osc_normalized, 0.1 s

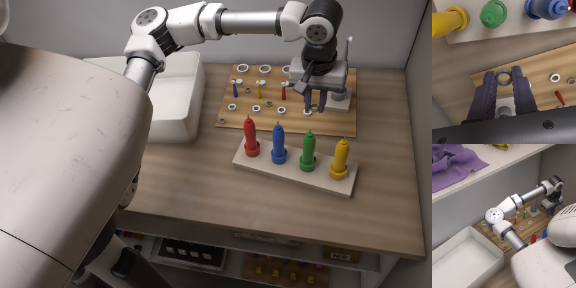R 627 -281 180, 0 -1 -100, -9 100 -1, 20. Base. Camera 52 -391 800, 51 36 -78, 40 -90 -16

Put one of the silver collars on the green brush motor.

[-0.090, -0.010, 0.027, 0.000, -0.003, -0.036, 1.00, 0.000, 0.000, 0.000]
